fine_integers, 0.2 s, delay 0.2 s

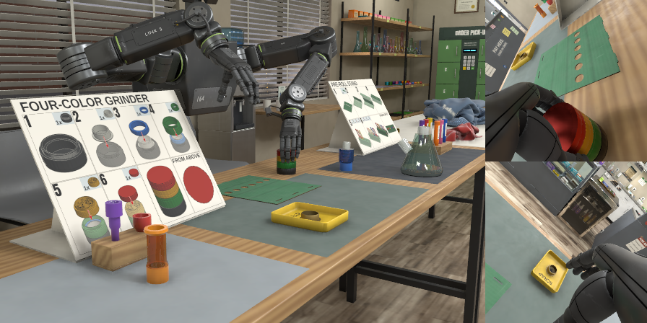R 456 -340 247, 0 0 -100, 100 0 0, 81, tips 13 -10 103, 18 89 104, 3 89 105, -11 90 102, -24 88 86. L 373 32 49, 0 0 -100, -42 91 0, 52, tips 12 -9 104, 18 -73 105, 3 -74 105, -10 -68 102, -23 -70 92. Base. Camera 1129 -1309 319, -55 81 -18, 83 56 0
45582,-34017,24742,-22201,-22200,3,8060,1255,-1029,10331,1775,8899,10427,331,8948,10526,-1055,8990,10218,-2367,8784,8576,37334,3231,4890,-6777,30668,-35,5184,1217,-916,10403,1812,-7338,10532,307,-7382,10494,-1040,-6769,10180,-2310,-7021,9183,0,0,0

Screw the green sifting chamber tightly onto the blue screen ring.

45656,-34020,24700,-22194,-22194,16,8060,1253,-1026,10332,1776,8898,10428,330,8947,10526,-1056,8989,10218,-2367,8783,8577,37356,3300,5837,-6810,30689,-9,5435,1238,-802,10409,1812,-7447,10534,292,-7488,10505,-1028,-6878,10186,-2310,-7221,9184,9,-1,0
